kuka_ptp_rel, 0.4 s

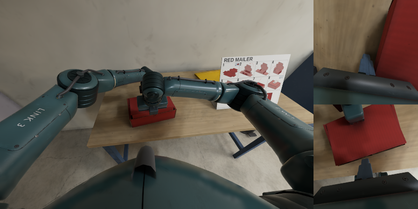R joints 75 19 -79 112 59 -98 82, 428 -11 122, 34 3 -94, 8 -100 0, 0. L joints 88 -5 -118 40 99 -62 -36, 628 9 26, 24 2 -97, -96 -11 -24, 0. Torso joints 367. Base. Head -5 46. Camera 108 -7 496, 69 -6 -72, -9 -100 0

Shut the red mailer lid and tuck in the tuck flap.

R: PTP_REL {A1 -0.35, A2 -1.10, A3 -1.61, A4 -7.95, A5 -1.50, A6 4.94, A7 -5.12}
R: GRIP(0.1)
L: PTP_REL {A1 -0.26, A2 -0.13, A3 -0.06, A4 -0.33, A5 -0.05, A6 0.16, A7 -0.10}
SET_torso({t1 0.9})
